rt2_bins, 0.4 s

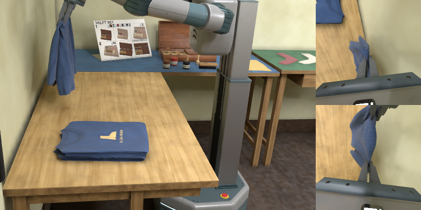R 774 -21 431, 41 -2 -91, 91 -6 41, 7. L 794 147 408, 37 -2 -93, 93 -6 38, 8. Base. Camera 638 1882 710, -16 -91 -37, -99 16 5

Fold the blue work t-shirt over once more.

0 128 128 128 128 128 128 245 128 128 127 128 128 128 242 128 128 128
